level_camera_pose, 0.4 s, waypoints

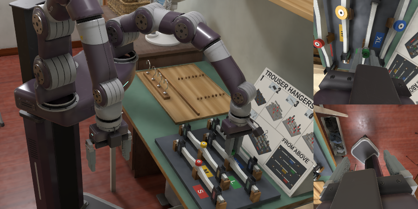R -94 720 839, 0 100 0, -86 0 -52, 94. L 306 823 1039, 0 100 0, 92 0 40, 21. Base. Camera 931, 3 53 85, 100 -6 0
R477680460500600500414500448094 L577706510500600500592500540021 B500500500

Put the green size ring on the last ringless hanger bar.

L577709510500600500592500539000
